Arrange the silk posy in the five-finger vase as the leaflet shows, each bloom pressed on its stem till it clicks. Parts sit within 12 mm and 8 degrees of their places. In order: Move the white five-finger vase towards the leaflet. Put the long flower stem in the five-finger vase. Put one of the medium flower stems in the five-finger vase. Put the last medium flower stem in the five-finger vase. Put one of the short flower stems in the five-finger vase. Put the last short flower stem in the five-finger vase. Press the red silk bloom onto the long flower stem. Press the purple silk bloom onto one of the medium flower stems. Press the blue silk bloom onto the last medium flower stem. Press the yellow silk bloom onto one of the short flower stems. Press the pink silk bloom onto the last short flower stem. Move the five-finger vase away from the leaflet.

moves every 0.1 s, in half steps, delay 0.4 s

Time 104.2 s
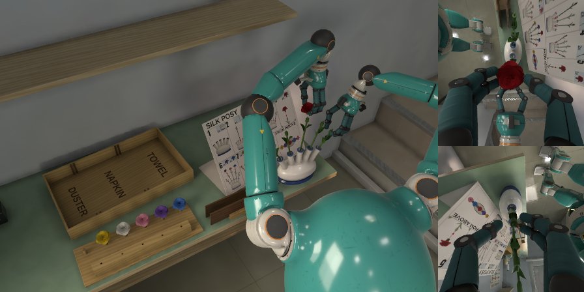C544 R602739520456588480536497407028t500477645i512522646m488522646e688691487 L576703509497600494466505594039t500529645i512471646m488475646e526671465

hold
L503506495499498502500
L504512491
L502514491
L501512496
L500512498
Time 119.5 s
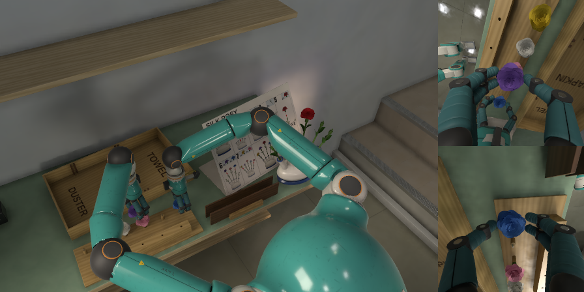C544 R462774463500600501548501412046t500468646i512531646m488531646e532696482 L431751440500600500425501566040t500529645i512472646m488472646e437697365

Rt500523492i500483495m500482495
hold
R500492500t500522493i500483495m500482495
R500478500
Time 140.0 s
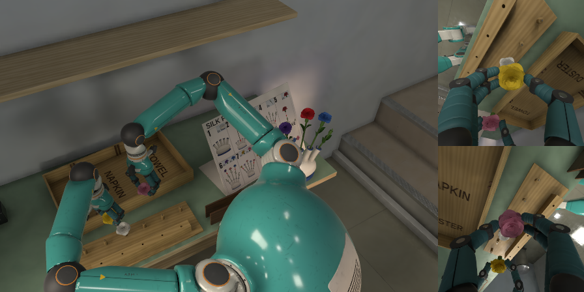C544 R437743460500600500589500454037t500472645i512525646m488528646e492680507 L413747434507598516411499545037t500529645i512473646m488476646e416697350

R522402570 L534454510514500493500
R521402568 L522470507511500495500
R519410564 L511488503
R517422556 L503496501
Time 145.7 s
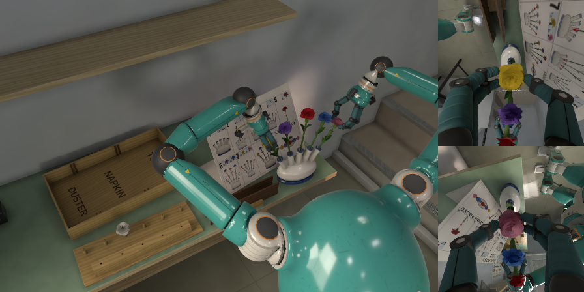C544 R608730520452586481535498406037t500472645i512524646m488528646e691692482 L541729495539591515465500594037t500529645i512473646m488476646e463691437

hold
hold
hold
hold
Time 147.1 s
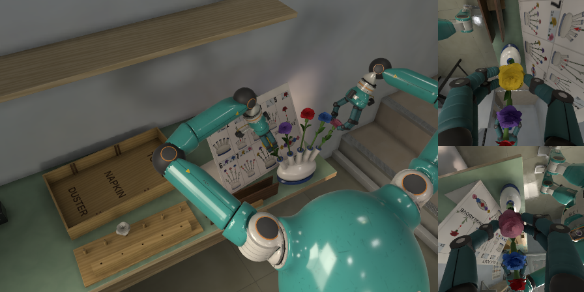C544 R607732520452586480535498406037t500472645i512524646m488528646e691692482 L542731496539591515465500594037t500529645i512473646m488476646e464692438

hold
R500504500 L502502500
R498508498 L504508501
R493512497 L504512501
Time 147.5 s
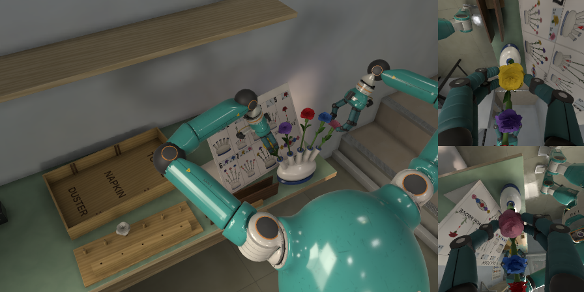C544 R607733520452586481535498406037t500472645i512524646m488528646e690692482 L543733496539591515465500594037t500529645i512473646m488476646e464693439

R491514497 L505516503
R494516499 L507518503
R494518499498498498500 L507520503t500480494m500517494
R494520499
Ri500485496 L507518503t500479493m500516495
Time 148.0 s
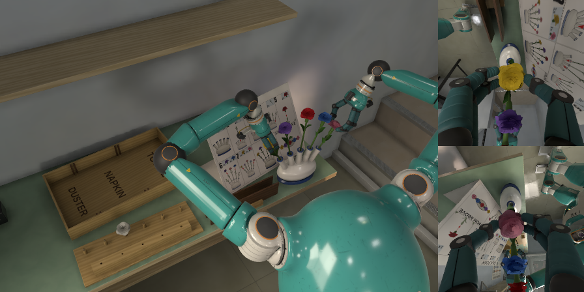C544 R606733520452586481535499406037t500472645i512524646m488528646e690692482 L543733496539591515465499594037t500529645i512473646m488476646e464693439

L507518503
hold
hold
R498510498t500512497i500492498m500491498 L503512504t500489497i500508498m500508498
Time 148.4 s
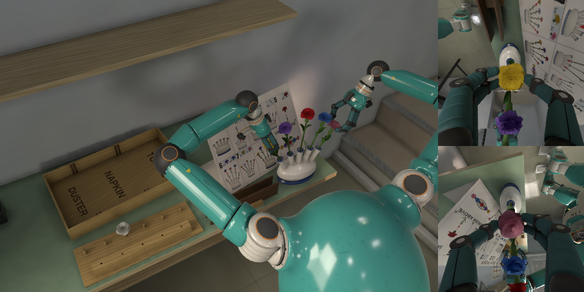C544 R606733520452586481535499406037t500472645i512524646m488528646e690692483 L544733496539591516465499594037t500530645i512473646m488477646e464693439

R502504500t500499500i500499500m500499500 L500504502t500500501i500501500m500501500
R502502502t500498500i500501500m500501500 L500502502t500501500i500499500m500499500
Rt500497500i500502500m500503500 Lt500502500i500497500m500497500
Rt500497500i500504500m500504500 Lt500503499i500496500m500496500
Rt500493500i500510500m500508500 Lt500508500i500491500m500488500
Rt500492500i500511500m500508500 L500502500t500509501i500490501m500488501
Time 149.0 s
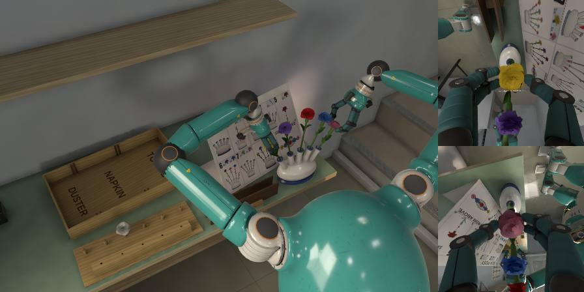C544 R606733520452586480535498406038t500471645i512525646m488529646e690692482 L543733496539591515465499594039t500531645i512473646m488476646e464693439

Rt500494500m500505500 Lt500505501i500493501
Lt500501501
Lt500499500
R500498502 L498498500
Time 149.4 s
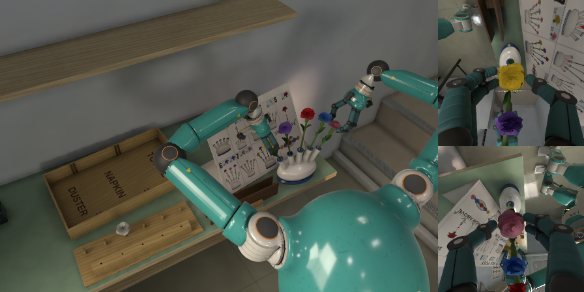C544 R606734520452586480536498407047t500467645i512529646m488533646e690692483 L543734496539591515465500594047t500535644i512469646m488472646e464693439

R507488503i500501501 L494486499
R517474505 L487472496
R532458513 L474456490
R545448517 L461444484
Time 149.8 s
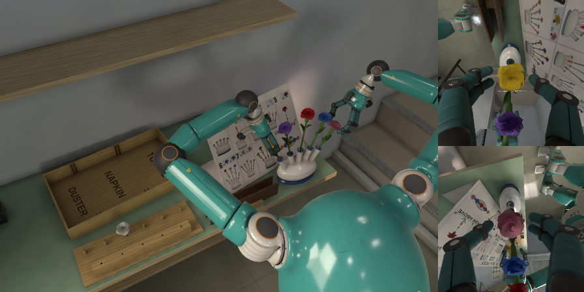C544 R606733520452586480535498407059t500461645i512537646m488538646e690692483 L543734496539591515465500594060t500540646i512462647m488462647e464693439

R552446520 L452444481
R554454522 L450452482
R543466517 L459464486
R528478512 L474476490
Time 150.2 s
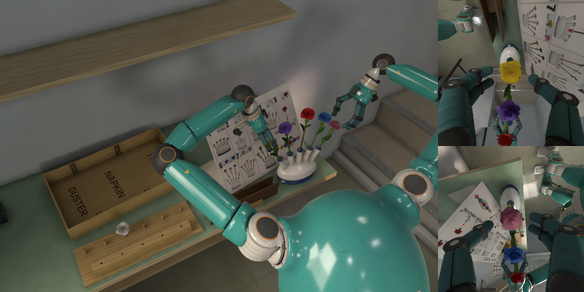C544 R612727522452586480535498406059t500461645i512539647m488538646e691691482 L539726495539591515465500594060t500539645i512462647m488462647e463691437

R513490506 L487490494
hold
L500500500
R500502500
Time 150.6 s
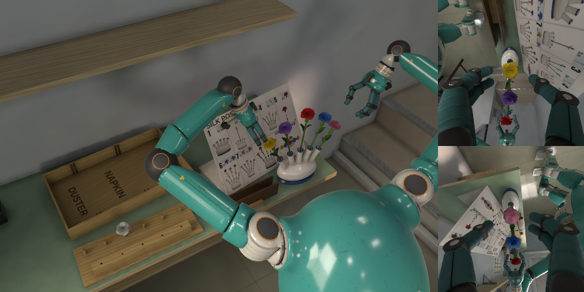C544 R622718526452586480535498407059t500461645i512538647m488538646e692690480 L530717491539591515466499594060t500539645i512462647m488462647e460689430

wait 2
R502508502491506497500t500491500i500508500m500509500 L494504489497500505500
R505516503479514495500t500483500i500516500m500517500 L486508474496502511500
R507528507465524494500t500476500i500524500m500524500 L475514455495502517500
R509538509454532489500i500522499m500521500 L466520439492502524500
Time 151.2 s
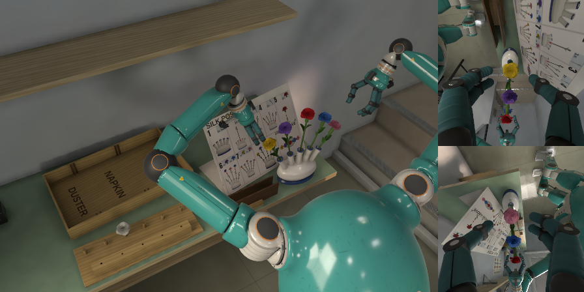C544 R623717526452586480536498407059t500461645i512538647m488538646e692690480 L529716491539591515466500594060t500539645i512462647m488462647e459689429

R511544508447536488500t500487500i500514499m500514500 L460524425489502530500
R513548508445538487500t500492500e481510521 L454524418485502535500e490484463
R513548508445538487500e481512521 L457522424487502532500
R511546508445538487500e481518523 L466520437490502526500
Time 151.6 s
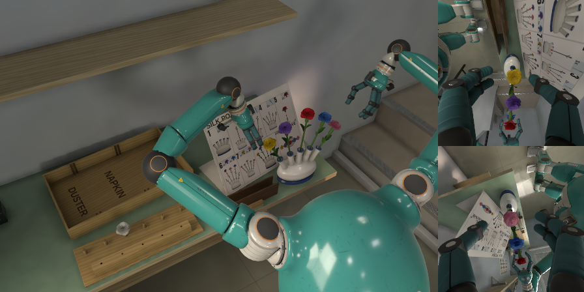C544 R624720527453584472526483405088t500447646i512552647m488552647e690691482 L525718485532594512466499594060t500539645i512462647m488462647e458688426

R511550506445538487500t500501500e485522521 L474516453491502518500
R509552505445538487500t500501500 L483508470494502511500
R507554503445538487500 L494504487497500507500
R507554503443538487500 L499502496
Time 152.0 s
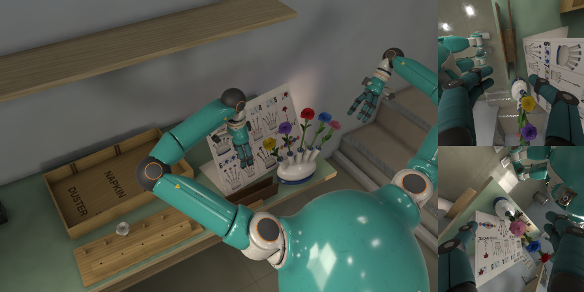C544 R626729528450575456500449414115t500433646i512565646m488566647e686694487 L517722471512599505468499595060t500539645i512462647m488462647e456685418

R506554501443540487500
R504556499445540487500
R502556498445538487500
R499556496445538488500
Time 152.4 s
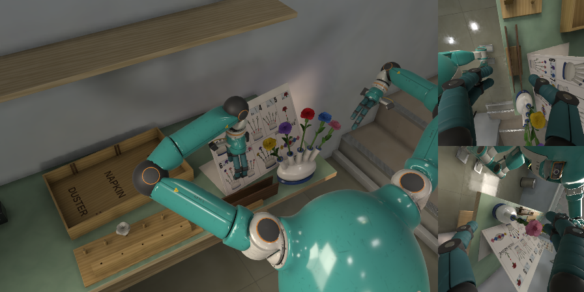C544 R628740529441556442470418451115t500433646i512566646m488566647e683699492 L511725462500600500468500595060t500539645i512462647m488462647e455685415

R499556496445538487500
R497556494445538487500
R491554491445540487500e513516494
R482552487445540487500
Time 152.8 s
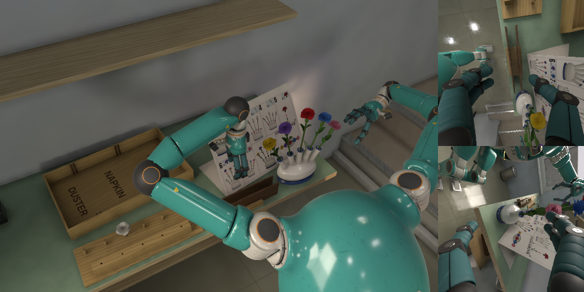C544 R628752529428537441454411500115t500433646i512566646m488566647e683707493 L511725462500600500468500595060t500539645i512462647m488462647e455685415

R465548481445538487500
R451544475447536488500
R436534470454534489500
R430528469462528490500
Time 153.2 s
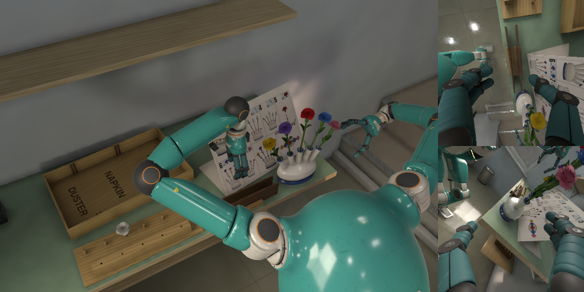C544 R627762528417524449452424543115t500433646i512566646m488566647e686713492 L511725462500600500468500595060t500539645i512462647m488462647e455685416

R441518475470520493500
R459512482481514495500
R480506491491508497500
hold
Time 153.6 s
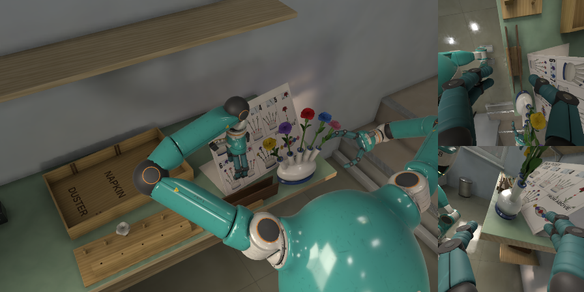C544 R616773523406514469466457584115t500433646i512566646m488566647e689713490 L511725462500600500468500595060t500539645i512462647m488462647e455685416

hold
R481500497t500503500i500497500m500497500
R462502490t500506501i500495501m500496501e486496512
R445506485t500503500i500498500m500497500
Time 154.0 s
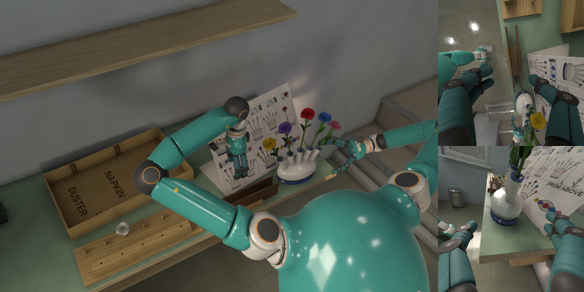C544 R607776519404514477474473593115t500433646i512566646m488566647e690713489 L511725462500600500468500595060t500539645i512462647m488462647e455685416

R436508482500498498500t500506501i500495501m500496501
R436508480t500499500i500501500m500500499
R442506481500500500500t500503501i500496501m500497501
R448506482t500497499i500502499m500502499
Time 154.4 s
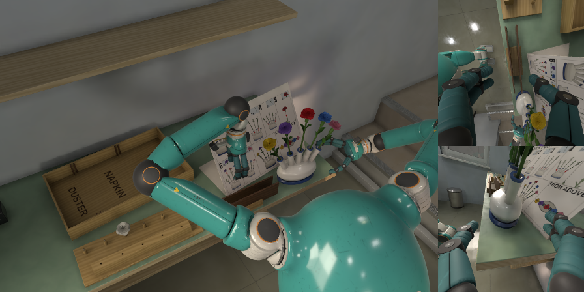C544 R603776519404514478475472593111t500435646i512563647m488564647e689713490 L511725462500600500468500595060t500539645i512462647m488462647e455685416

R451506484
R457506483m500502499
R461504484
R468502489
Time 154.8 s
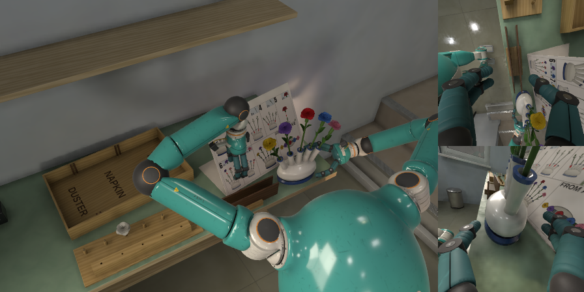C544 R591777515404514477473473593106t500438646i512561647m488562647e684715494 L511725462500600500468500595060t500539645i512462647m488462647e455685416

R474502490
R476502490
R478502491
hold
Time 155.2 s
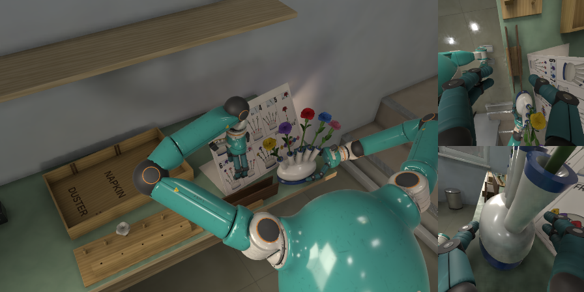C544 R580778511404514477474473593109t500436646i512563646m488563646e681717496 L511725462500600500468500595060t500539645i512462647m488462647e455685416

hold
R500500500
hold
Rt500506500i500495500m500495500
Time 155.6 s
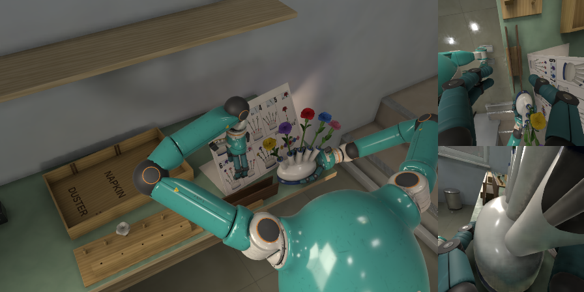C544 R574779509404514477474473593110t500436645i512563646m488563646e679718498 L511725462500600500468500595060t500539645i512462647m488462647e455685416

R502502498t500507500i500494500
Ri500494500m500494500
R502502498t500502500i500494500m500494500
Rt500501500i500494500m500494500
Rt500501500i500494500m500494500
Rt500502500i500494500m500494500
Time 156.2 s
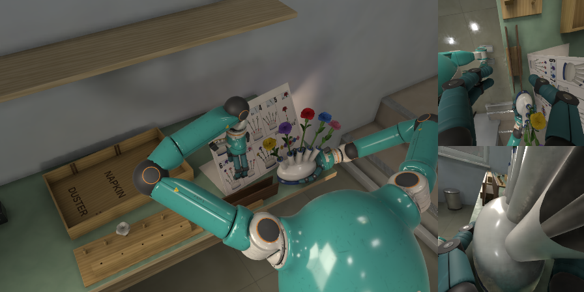C544 R574779509404514477474473593105t500438646i512561646m488561646e678719498 L511725462500600500468500595060t500539645i512462647m488462647e455685416

Rt500503500i500494500m500494500
Rt500504500i500494500m500499500
Rt500506501i500495501m500495501
Rt500518500i500486500m500486500
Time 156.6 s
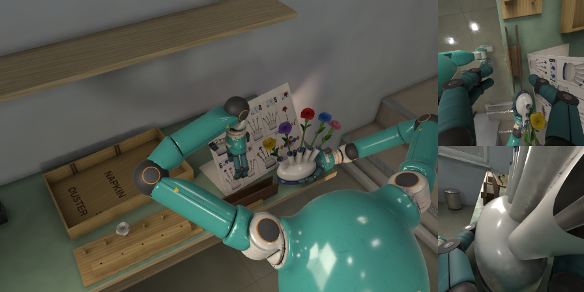C544 R574779508404514477474473593092t500443646i512552646m488553646e679719498 L511725462500600500468500595060t500539645i512462647m488462647e455685416

Rt500530498i500477499m500476499
Rt500533497i500475498m500474498
Rt500534496i500473497m500472497
hold
Ri500473497
R500498500
R500492500
R500484500
R500476500
R500468500
R498468500
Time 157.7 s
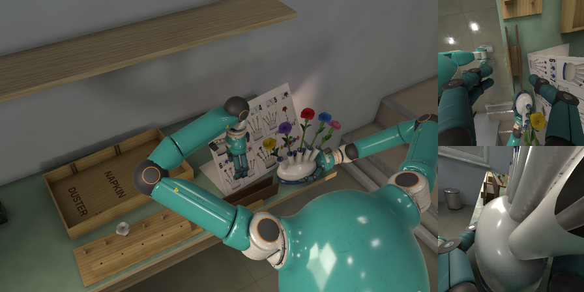C544 R574779508404514477474472593086t500446645i512549646m488550646e679719498 L511725462500600500468500595060t500539645i512462647m488462647e455685416

R500470498e502482498
R500478498e502486498
Re498492500
R500492500
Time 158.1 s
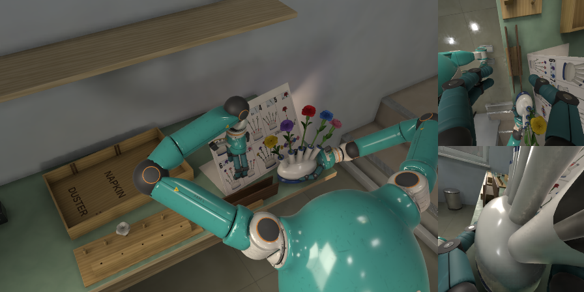C544 R575777508404515477474473593086t500445645i512548646m488550646e680717497 L511725462500600500468500595060t500539645i512462647m488462647e455685416

hold
hold
hold
hold
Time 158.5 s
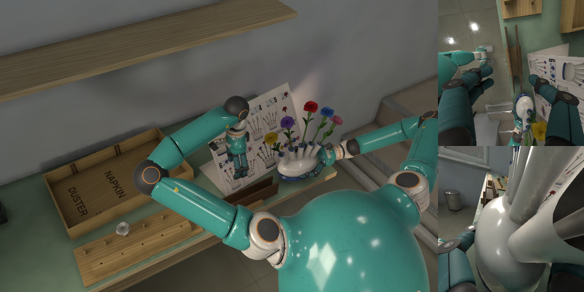C544 R574773508404514477474473593086t500445645i512548646m488550646e680714497 L511725462500600500468500595060t500539645i512462647m488462647e455685416

R514492502500502500500
R529492503500506500500
R547490505500510500500
R558488507500512502500
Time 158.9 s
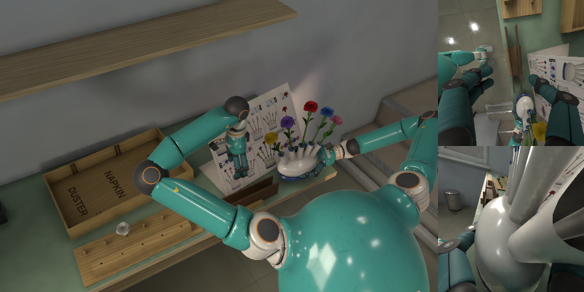C544 R574773508404514477474473593086t500445645i512548646m488550646e680714497 L511725462500600500468500595060t500539645i512462647m488462647e455686416

R566488510500514502500
R570488509498514500500
R570488505498518500500
R567490501500522500500
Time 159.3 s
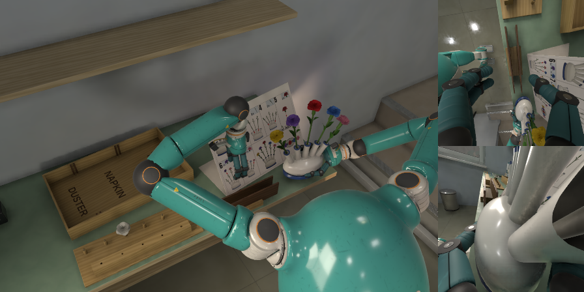C544 R582773510403514482479473594086t500445645i512548646m488550646e684713494 L511725462500600500468500595060t500539645i512462647m488462647e455686416

R560490496500524500500
R552490496500524500500
R539492494500520500500
R529494493500516500500
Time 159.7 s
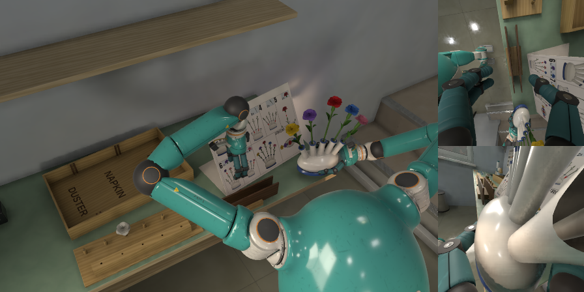C544 R595771512401514493489473596086t500445645i512548646m488550646e695710484 L511725462500600500468500595060t500539645i512462647m488462647e455686416

R519494495500512500500
R514494496500508500500
hold
hold
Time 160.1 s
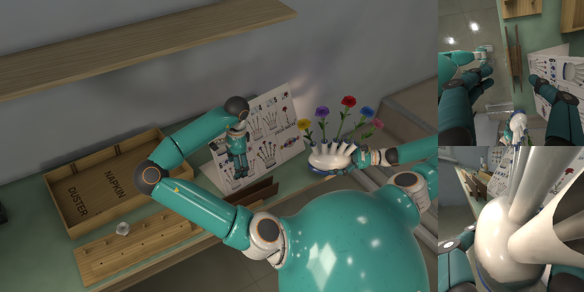C544 R607771512402514512507473596086t500445645i512548646m488550646e702707473 L511725462500600500468500595060t500539645i512462647m488462647e455686416

hold
hold
hold
hold
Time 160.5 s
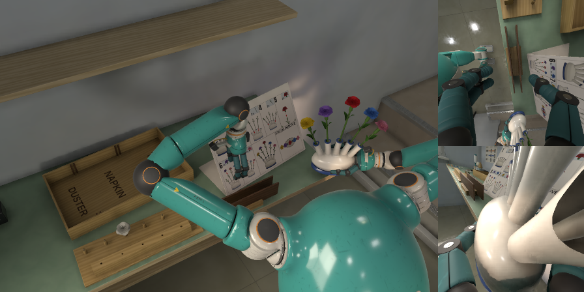C544 R609771511402514517512473595086t500445645i512548646m488550646e704706470 L511725462500600500468500595060t500539645i512462647m488462647e455686416

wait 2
B501497502
B501494505
B501490508
B502487510
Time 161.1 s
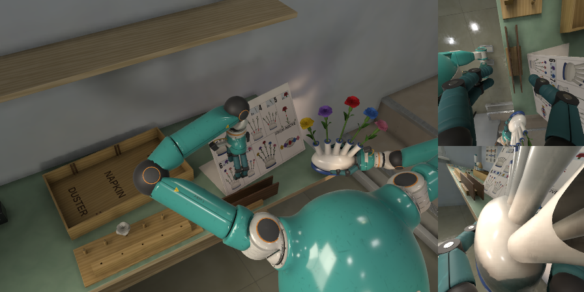C544 R609771511402514516512473596086t500445645i512548646m488550646e704706470 L511725462500600500468500595060t500539645i512462647m488462647e455686416

B502484512
B503481514
B503478516
B503475518
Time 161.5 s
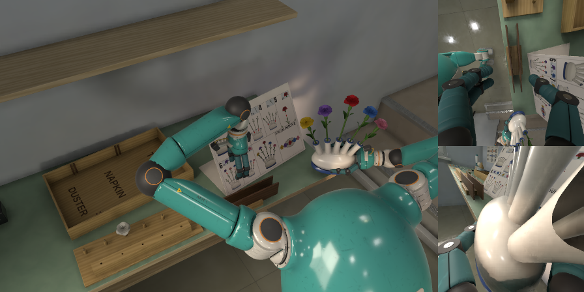C544 R610771513402514515511473596086t500445645i512548646m488550646e705706473 L513725462500600500467500594060t500539645i512462647m488462647e457686415

B504473521
B505471523
B505469524
B505467525
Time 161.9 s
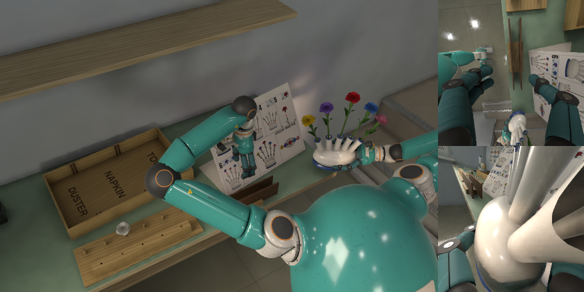C544 R612771518402514510506473596086t500445645i512548646m488550646e709706481 L517725463500600500463500593060t500539645i512462647m488462647e463686413

B505465526
B505464527
B506463528
B506462529
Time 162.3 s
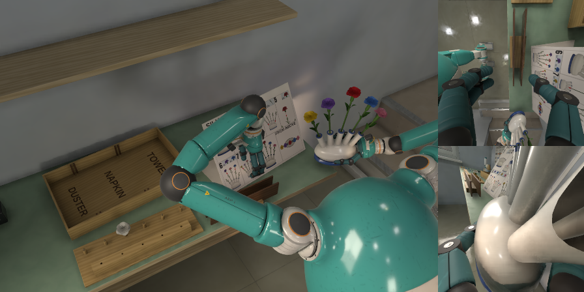C544 R615771525401514503500473596086t500445645i512548646m488550646e714706495 L524725464500600500456500590060t500539645i512462647m488462647e473686411

B506461530
B506460530
B506460530
B506461529
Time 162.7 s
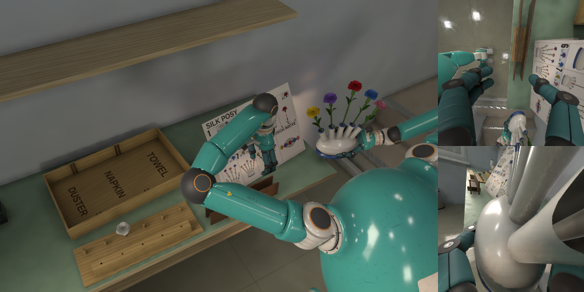C544 R617771535401514495492473596086t500445645i512548646m488550646e719706513 L532725466500600500449500586060t500539645i512462647m488462647e485686409

B506462529
B506463529
B506463528
B506465526
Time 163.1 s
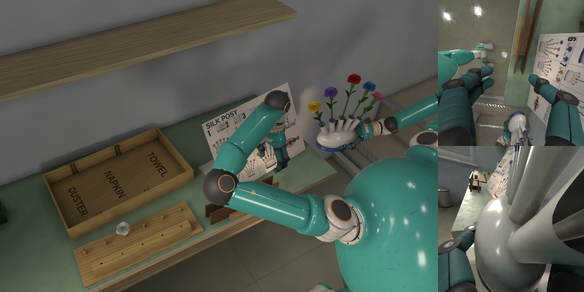C544 R620771545402514486483473595086t500445645i512548646m488550646e722706532 L541725469500600500441500581060t500539645i512462647m488462647e499686408

B505466525
B505468524
B505470523
B504473521
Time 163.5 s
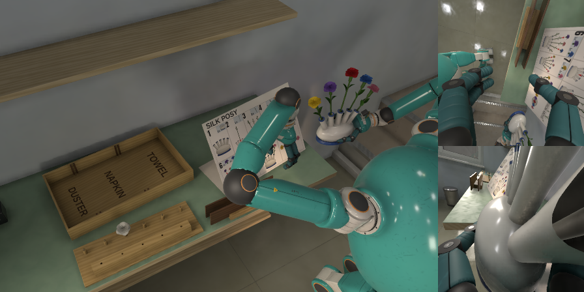C544 R620771555403514478475473593086t500445645i512548646m488550646e724706551 L549725472500600500435500576060t500539645i512462647m488462647e513686408

B503475519
B503477517
B503480515
B503483513
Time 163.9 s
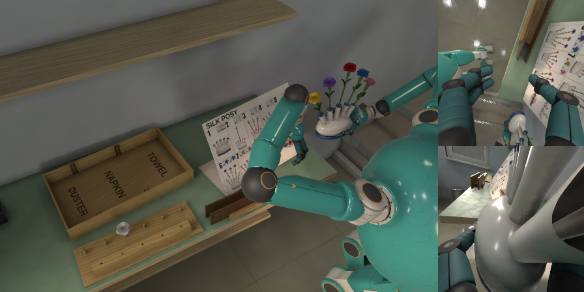C544 R621771563405514472469473591086t500445645i512548646m488550646e724706568 L555725475500600500430500571060t500539645i512462647m488462647e524686409

B502487511
B501490508
B501493505
B501496503
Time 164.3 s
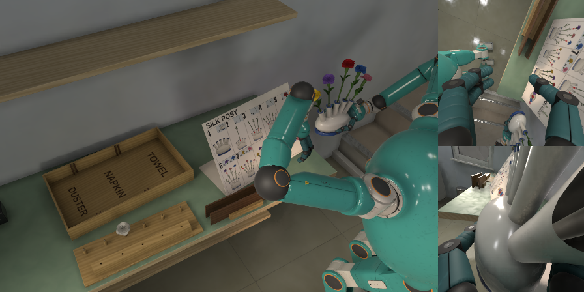C544 R621771570407514466464473589086t500445645i512548646m488550646e723706579 L560725479500600500426500567060t500539645i512462647m488462647e532686410

hold
B500499501
B500498501
B500497502
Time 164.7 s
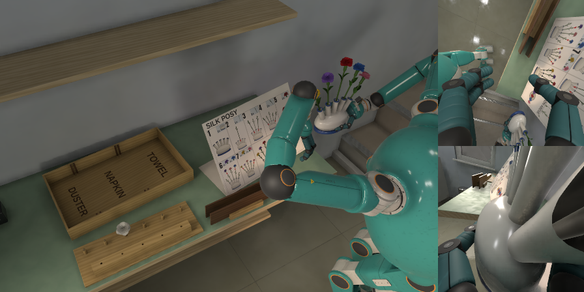C544 R620771572408514464462473588086t500445645i512548646m488550646e723706585 L561725480500600500425500566060t500539645i512462647m488462647e536686411

B500496503
B501495504
B501494504
B501493505
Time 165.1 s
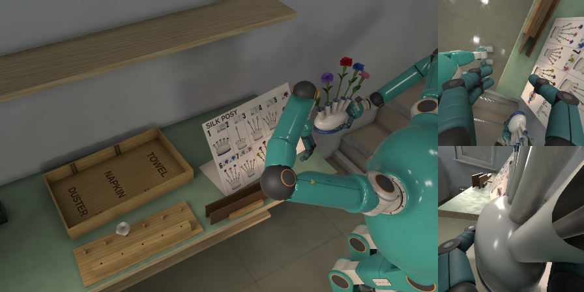C544 R620771572408514464461473588086t500445645i512548646m488550646e723706586 L561725480500600500424500565060t500539645i512462647m488462647e536686411

B501492506
B501492506
B501491506
B501491507
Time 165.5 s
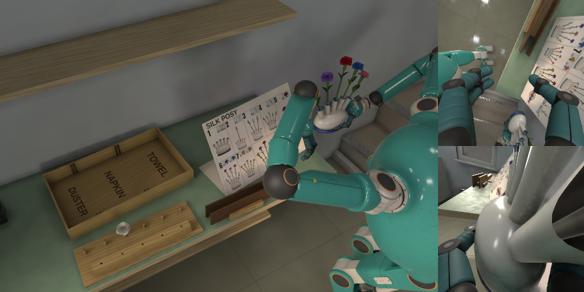C544 R620771574408514463460473588086t500445645i512548646m488550646e722706588 L562725480500600500423500564060t500539645i512462647m488462647e538686411

B501490508
B502490508
B502490508
B501489508
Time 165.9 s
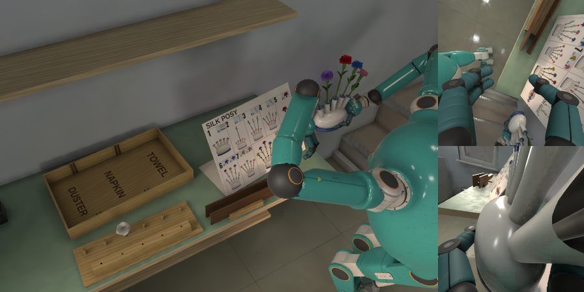C544 R620771576409514461459473587086t500445645i512548646m488550646e722706592 L564725482500600500422500563060t500539645i512462647m488462647e541686412

B501489508
B502489508
B502490508
B501490508
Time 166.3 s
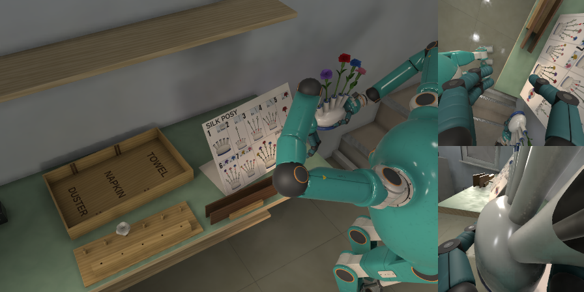C544 R619771579410514459457473586086t500445645i512548646m488550646e721706597 L566725483500600500421500561060t500539645i512462647m488462647e544686413

B501490507
B501491507
B501491507
B501492506
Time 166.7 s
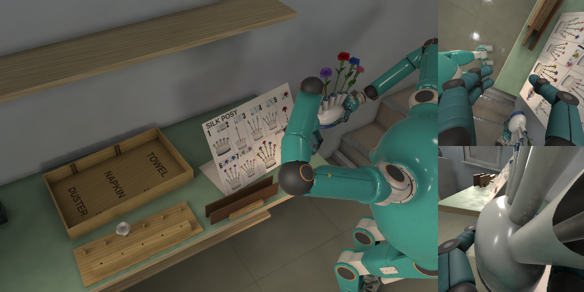C544 R619771582411514457455473585086t500445645i512548646m488550646e720706603 L568725485500600500419500559060t500539645i512462647m488462647e548686414

B501492505
B501493505
B501494505
B501495504
